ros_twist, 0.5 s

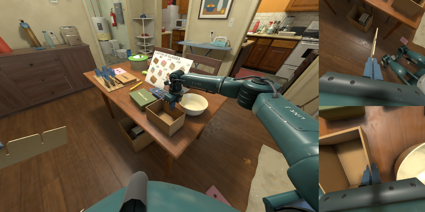R 589 -170 836, 6 4 -100, 56 -83 0, 3. L 305 355 1033, 31 -26 -92, -65 -76 0, 2. Base. Head -9 40. Camera 113 -14 1268, 76 -12 -64, -16 -99 0

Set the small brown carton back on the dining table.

right_twist: {linear: {x: 0.001, y: 0.000, z: 0.002}, angular: {x: 0.00, y: 0.00, z: 0.00}}
right_gripper: {position: 0.030}
left_twist: {linear: {x: 0.000, y: 0.000, z: 0.000}, angular: {x: 0.00, y: 0.00, z: 0.00}}
left_gripper: {position: 0.000}
cmd_vel: {linear: {x: 0.000, y: 0.000}, angular: {z: 0.000}}
head: {pan: 0.00, tilt: 0.00}
